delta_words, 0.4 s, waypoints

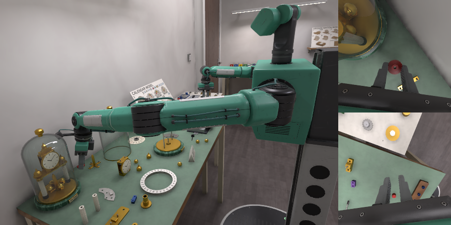R 247 429 1442, 0 100 0, 100 0 9, 18. L -420 483 744, -23 97 -7, -28 0 96, 27. Base. Camera 1383, -2 34 94, 100 7 0

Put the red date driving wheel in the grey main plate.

R right 0 L right 139 up 85 away 15 tipaway 1 cw 10 close 27 B500500500
